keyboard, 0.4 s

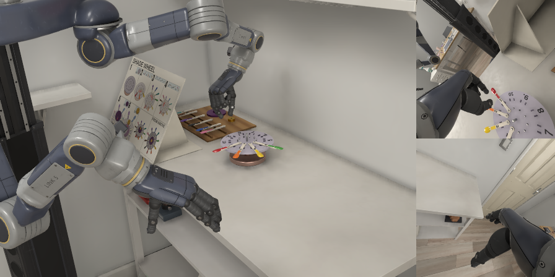R -81 487 724, 8 99 10, 100 -9 5, 96, tips 15 -12 123, 21 106 124, 4 106 125, -13 107 122, -28 104 102. L 17 524 1366, 12 99 -10, 94 -8 34, 6, tips 15 -32 124, 16 -62 125, 7 -43 74, -10 -40 66, -21 -39 59. Base. Camera 1496, -3 41 91, 100 7 0

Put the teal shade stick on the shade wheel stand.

L> a15 f1 w75 k1 e15 j2
